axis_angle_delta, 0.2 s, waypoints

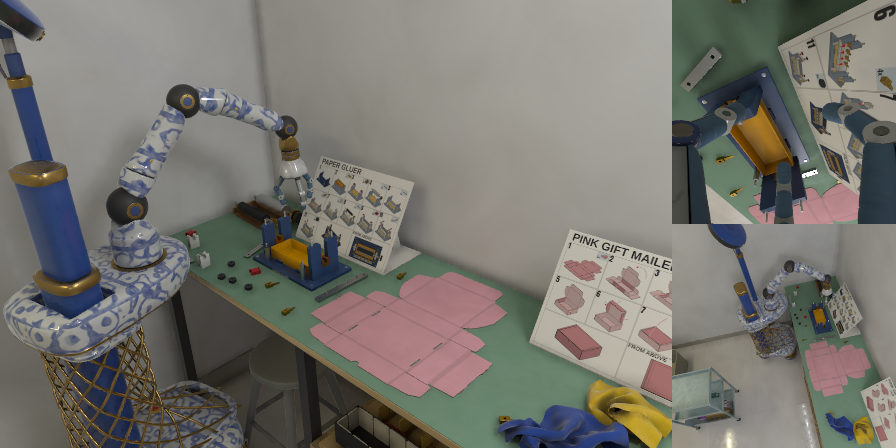R 533 -246 177, 4 -6 -100, 38 -92 7, 88, tips 0 -52 147, 45 26 147, -45 26 147. Base. Camera -867 -1330 915, 75 50 -43, 53 -84 -6

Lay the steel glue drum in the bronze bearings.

position: 4.0 5.5 -1.3; rotation: -0.02 -0.04 1.00 10.5; gripper: 8.9; thumb: 0.0 0.0 0.0; index: 0.0 0.0 0.0; middle: 0.0 0.0 0.0
base: 0.0 0.0 0.0
